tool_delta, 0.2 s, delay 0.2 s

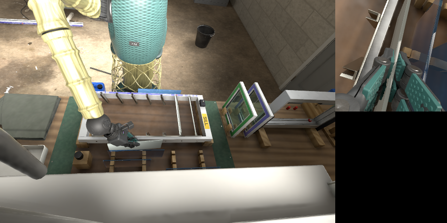R -49 787 339, 54 84 7, 13 -1 -99, 5. Base. Camera 1648, 12 82 56, 99 -15 0

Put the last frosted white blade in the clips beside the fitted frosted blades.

R510500486500500500495 B500500500
